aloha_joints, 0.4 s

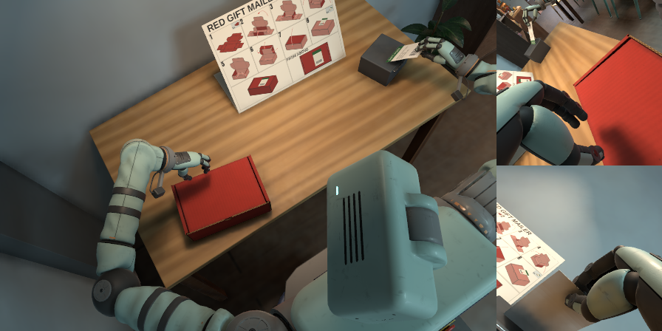R joints 12 91 -45 74 43 68 13, 493 -567 924, 83 26 -50, 48 14 87, 0, tips 13 37 102, 17 45 104, 4 46 104. L joints 70 56 -52 84 134 -87 -32, 533 163 919, 0 1 -100, 6 100 1, 33, tips 13 -16 104, 18 -62 105, 3 -62 105. Torso joints 217. Base. Camera 63 167 1811, 41 -13 -90, -53 -84 -12
[1.214, 0.971, -0.913, 1.473, 2.335, -1.516, -0.556, 0.41, 0.013, -0.016, 0.104, 0.018, -0.062, 0.105, 0.003, -0.062, 0.105, 0.211, 1.581, -0.793, 1.283, 0.757, 1.188, 0.228, 0.00, 0.013, 0.037, 0.102, 0.017, 0.045, 0.104, 0.004, 0.046, 0.104, 0.217, 0.000, 0.000, 0.000]

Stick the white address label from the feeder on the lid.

[1.214, 0.971, -0.913, 1.470, 2.339, -1.521, -0.560, 0.41, 0.013, -0.016, 0.104, 0.018, -0.062, 0.105, 0.004, -0.062, 0.105, 0.228, 1.739, -0.893, 1.629, 1.076, 1.159, -0.077, 0.00, 0.014, 0.049, 0.097, 0.017, 0.036, 0.100, 0.004, 0.041, 0.102, 0.217, 0.000, 0.000, 0.000]
